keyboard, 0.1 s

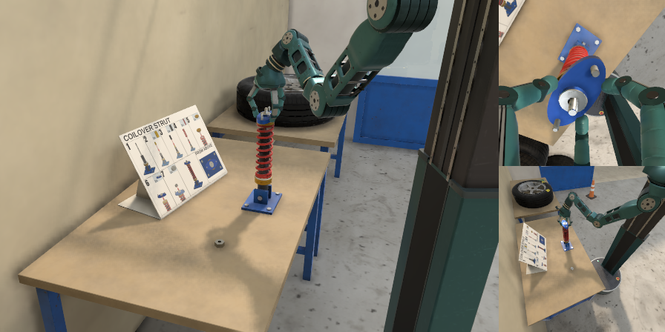R 73 422 1352, 0 100 0, 96 0 -26, 59, tips 0 -41 152, 30 18 152, -32 18 152. Base. Camera 1450, 1 41 91, 100 -2 0

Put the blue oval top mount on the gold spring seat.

> f1 x15
